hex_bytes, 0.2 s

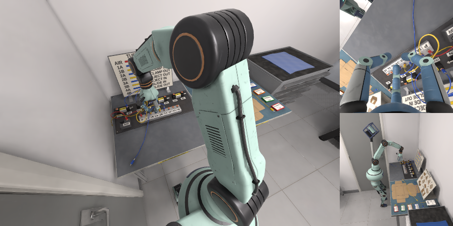R -92 500 405, 12 98 -15, -64 19 75, 26, tips 0 -21 147, 18 11 146, -19 11 147. Base. Head -20 53. Camera 709, 0 80 60, 100 0 0

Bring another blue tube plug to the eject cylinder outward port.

9B971D8909588B5A7ECFB800800800800800800800800800800800800800800
